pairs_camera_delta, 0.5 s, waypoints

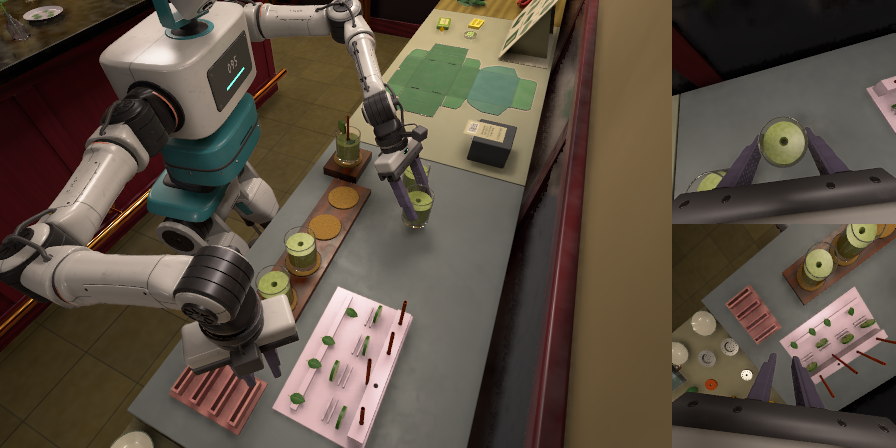R -111 225 562, 3 64 77, 94 -27 19, 28. L 205 -47 910, 44 77 47, -57 64 -52, 71. Camera 760, -3 -64 -77

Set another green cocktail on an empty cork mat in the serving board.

R: position x=+0 y=+0 z=+0 | L: position x=-164 y=-6 z=-15 rotation rx=+0.3 ry=+8.1 rz=+9.8 grip=-7
